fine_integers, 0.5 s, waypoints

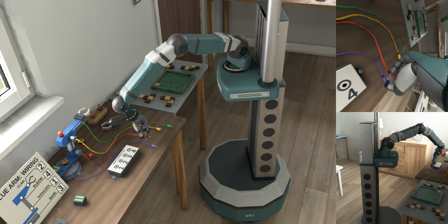R 518 288 773, -32 38 -87, -27 -91 -30, 2, tips 19 33 107, 18 56 108, 7 45 63. Base. Camera 294 1569 1896, 7 -79 -61, -100 -1 -9
51791,28814,77345,-27150,3036,5250,216,1868,3330,10678,1844,5616,10841,659,4476,6294,0,0,0

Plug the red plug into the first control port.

53565,32327,79819,-25672,-476,2220,0,2006,5024,9683,2247,3959,9689,656,4477,6281,2,0,2
